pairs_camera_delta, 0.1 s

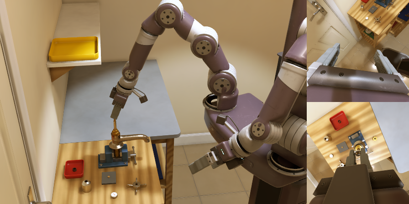R -159 51 1535, -34 77 53, 16 -51 84, 17. L 150 187 1082, -63 51 59, 68 -2 73, 94. Base. Camera 1871, 0 -86 -52

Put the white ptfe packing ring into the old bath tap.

R: position x=+0 y=+5 z=+2 rotation rx=+0.0 ry=-0.1 rz=+0.1 grip=-4 | L: position x=+0 y=+0 z=+0 | base forward=+0 left=+0 turn_left=+0.0
